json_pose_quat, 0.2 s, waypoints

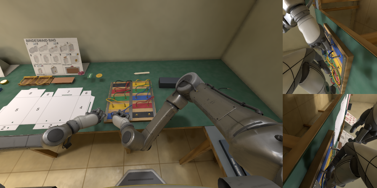R 487 89 43, 85 -23 -47, 26 96 0, 0, tips 19 44 123, 19 59 124, 7 49 68, -11 47 61. L 479 245 82, 87 9 -49, -10 99 0, 20, tips 15 -25 123, 17 -76 124, 7 -47 80, -11 -44 71. Base. Head -2 49. Camera 132 -1 629, 66 -3 -75, -4 -100 0
{"right": {"position": [0.487, 0.089, 0.043], "rotation": [0.508, 0.115, 0.851, -0.066], "gripper": 0.000, "thumb": [0.019, 0.044, 0.123], "index": [0.019, 0.059, 0.124], "middle": [0.007, 0.049, 0.068], "ring": [-0.011, 0.047, 0.061]}, "left": {"position": [0.479, 0.245, 0.082], "rotation": [0.507, -0.046, 0.861, 0.025], "gripper": 0.020, "thumb": [0.015, -0.025, 0.123], "index": [0.017, -0.076, 0.124], "middle": [0.007, -0.047, 0.080], "ring": [-0.011, -0.044, 0.071]}, "base": [0.000, 0.000, 0.000], "head": [-0.040, 0.848]}

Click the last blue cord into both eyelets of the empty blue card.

{"right": {"position": [0.487, 0.087, 0.031], "rotation": [0.507, 0.114, 0.852, -0.067], "thumb": [0.021, 0.072, 0.105], "index": [0.025, 0.032, 0.105]}, "left": {"position": [0.479, 0.244, 0.082], "rotation": [0.508, -0.043, 0.860, 0.030], "gripper": 0.021, "thumb": [0.016, -0.025, 0.123], "ring": [-0.011, -0.044, 0.070]}}
